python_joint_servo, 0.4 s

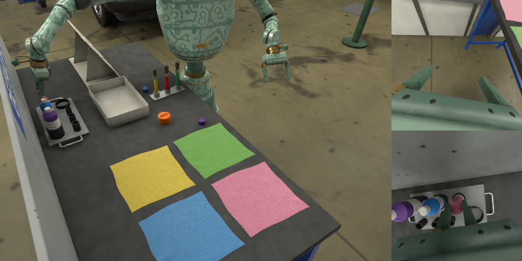R joints 19 88 -45 55 113 -62 52, 284 -787 151, 10 -24 -97, -93 -37 -1, 25. L joints -18 42 -5 128 36 -72 52, 381 328 108, 64 0 -77, 0 -100 0, 110. Torso joints 430. Base. Camera 1547 -421 885, -73 20 -65, 26 96 0
right.servo_j([0.335, 1.531, -0.779, 0.952, 1.975, -1.075, 0.911])
right.gripper.move(0.025)
left.servo_j([-0.309, 0.735, -0.092, 2.237, 0.627, -1.251, 0.913])
left.gripper.move(0.110)
torso.move(0.430)
base.move(0.000, 0.000, 0.000)

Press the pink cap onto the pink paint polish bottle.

right.servo_j([0.339, 1.517, -0.776, 0.939, 1.967, -1.074, 0.905])
right.gripper.move(0.000)
